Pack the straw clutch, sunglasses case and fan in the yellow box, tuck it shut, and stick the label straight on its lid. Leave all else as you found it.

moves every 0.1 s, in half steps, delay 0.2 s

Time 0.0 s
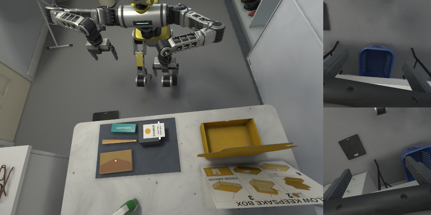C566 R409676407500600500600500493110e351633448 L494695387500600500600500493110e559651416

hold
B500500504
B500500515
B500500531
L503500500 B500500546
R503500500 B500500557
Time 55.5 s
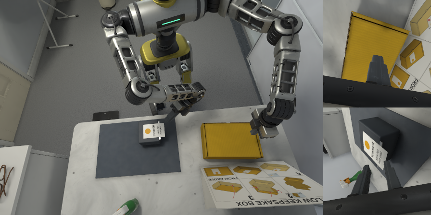C566 R493694316432557454547582532028e470627323 L589681293501599489506489401000e603611369

hold
hold
hold
hold
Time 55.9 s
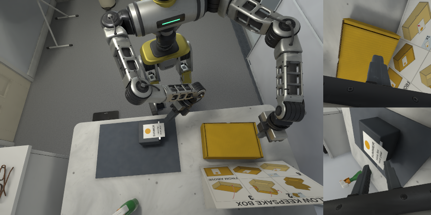C566 R493694316432557454547582532028e470627323 L595680289501599487506487401000e601612367

L500502500
hold
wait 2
R496520498496500504500e514506506
R493540495492500509500e529514514
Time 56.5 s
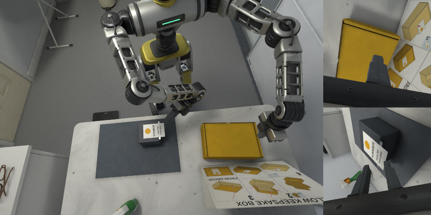C566 R493694316432557454547582532028e470627323 L595681289501599487506487401000e601612367

R491544492494500511500e529524517
R486538491494500508500e518524514
R482528489497500505500e502516506
R481516488
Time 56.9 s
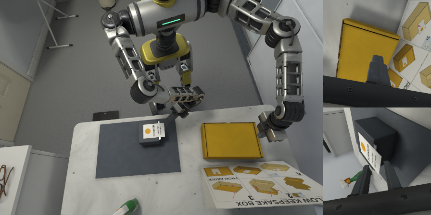C566 R491702315428551452542586528028e475630325 L595681289501599487506487401000e601613367

R478508485499500501500
R478504485
R486502491
hold
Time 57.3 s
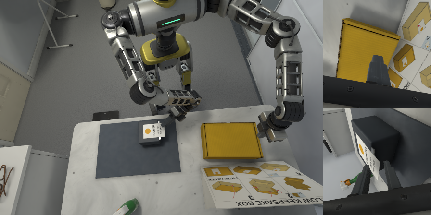C566 R487705312427548451540588527028e474632325 L595681289501599487506487401000e601613367

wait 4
R500500500500500500472
hold
hold
hold
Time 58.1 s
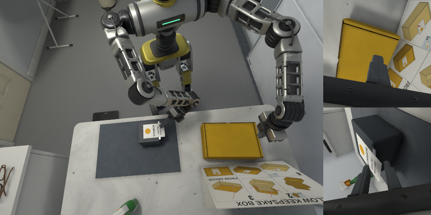C566 R486705311427549451540587527028e472632325 L595681289501599487506487401000e601613367

R501504501
R501482501506500492500
R501456501511500485500
R506436500512500481500e466424474
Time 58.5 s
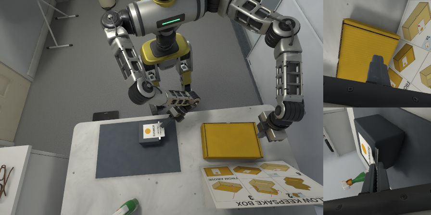C566 R485704311427547451539588526003e472632325 L595681289501599487506487401000e601613367

R503428500511498482500e470412478
R514428498512492484500e474424486
R533434495512484484500e479440492 Le501498501
R562446488514470485500e497448500
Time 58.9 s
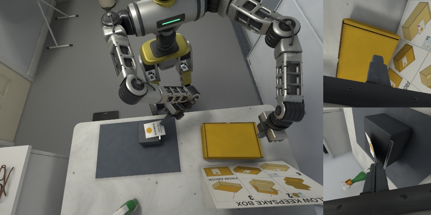C566 R486694311432557454547582532000e466618320 L595681289501599487506487401000e601612367

R587458487513456488500
R601468488512448489500
R608476487512444489500
R611484487512442492500
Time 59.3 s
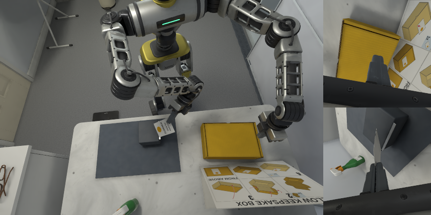C566 R498680309451570448548571552000e465606319 L595681289501599487506487401000e601612367

R613490488509442495500
R614498487504440496500
R613502485499440499500
R614506487493442498500
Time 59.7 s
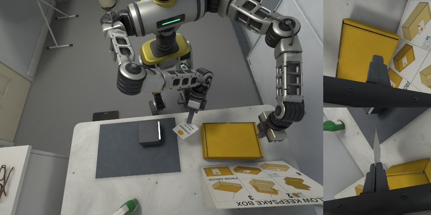C566 R522676307479577440525564573000e471603321 L595681289501599487506487401000e601612367

R614510487487442498500
R613514488480442496500
R611516490476442492500
R611518490474442489500
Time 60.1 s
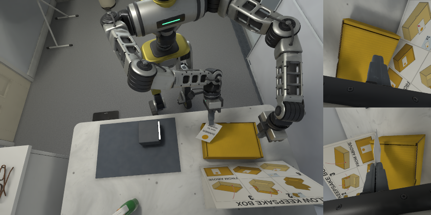C566 R547677304507575434492567574000e479605325 L595681289501599487506487401000e601612367

R604518491474446489500e518554511 Le501500499
R564512497482466492500e507544505
R520506498492488497500e497522500
hold
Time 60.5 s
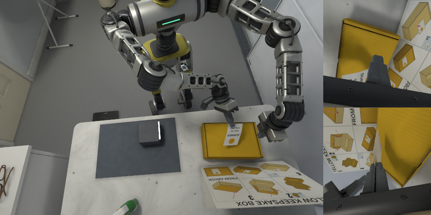C566 R568680302537562431472578555000e485613328 L595681289501599487506487401000e601612367

hold
hold
hold
hold
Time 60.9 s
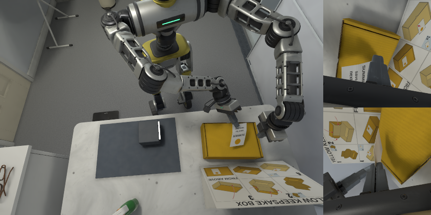C566 R573681302545557431468582548000e485616328 L595681289501599487506487401000e601612367

R501502499
hold
hold
hold
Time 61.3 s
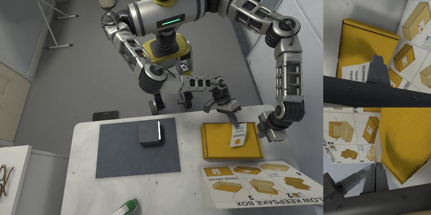C566 R573681301545557431469582548000e485616328 L595681289501599487506487401000e601612367

R499514499500502500500e501520501 L482510492500502500500
R496530496500506500500e501542504 L465522485
R495536494501508499500e504544507 L458528483500504500500
R498534494500508500500 L458526483
